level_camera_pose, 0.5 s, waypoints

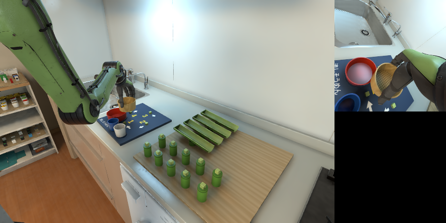R -228 393 850, 3 100 1, 15 -1 99, 93, tips 15 -11 123, 21 97 126, 4 96 125, -12 93 122. Base. Camera 532, -1 48 88, 100 3 0
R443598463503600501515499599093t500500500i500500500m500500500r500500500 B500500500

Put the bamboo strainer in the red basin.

R424605471503600502493498600077t499510502i500497501m500492500r500499500
